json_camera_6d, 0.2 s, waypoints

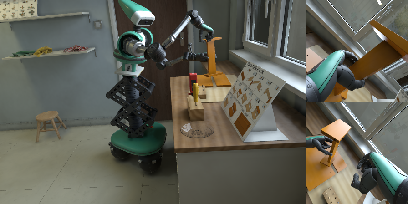R 360 -401 1537, 12 92 38, 93 -24 27, 7, tips 18 31 106, 18 63 108, 6 43 74, -10 40 66, -21 39 60. L 443 -341 1725, 38 34 -86, -92 21 -33, 54, tips 15 -11 124, 24 -80 125, 6 -80 126, -10 -43 56, -22 -42 51. Base. Camera 1291, -9 -93 -36
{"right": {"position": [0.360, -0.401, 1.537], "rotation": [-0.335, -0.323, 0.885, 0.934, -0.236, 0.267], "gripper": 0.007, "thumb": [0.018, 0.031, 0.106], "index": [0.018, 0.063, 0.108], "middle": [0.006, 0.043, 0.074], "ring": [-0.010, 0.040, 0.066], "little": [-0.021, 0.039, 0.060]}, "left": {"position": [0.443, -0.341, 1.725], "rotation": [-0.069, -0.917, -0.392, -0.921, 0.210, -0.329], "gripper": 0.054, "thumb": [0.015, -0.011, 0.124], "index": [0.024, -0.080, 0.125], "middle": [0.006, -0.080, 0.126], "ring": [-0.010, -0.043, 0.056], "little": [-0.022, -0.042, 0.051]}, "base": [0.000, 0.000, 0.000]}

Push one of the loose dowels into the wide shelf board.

{"right": {"position": [0.361, -0.400, 1.535], "rotation": [-0.334, -0.325, 0.885, 0.935, -0.231, 0.268], "gripper": 0.008, "thumb": [0.018, 0.031, 0.106], "index": [0.018, 0.063, 0.108], "middle": [0.006, 0.043, 0.074], "ring": [-0.010, 0.041, 0.066], "little": [-0.021, 0.039, 0.060]}, "left": {"position": [0.443, -0.340, 1.724], "rotation": [-0.062, -0.914, -0.401, -0.923, 0.205, -0.325], "gripper": 0.040, "thumb": [0.018, -0.042, 0.118], "index": [0.023, -0.065, 0.123], "middle": [0.006, -0.064, 0.122], "ring": [-0.011, -0.042, 0.056], "little": [-0.022, -0.042, 0.051]}, "base": [0.000, 0.000, 0.000]}
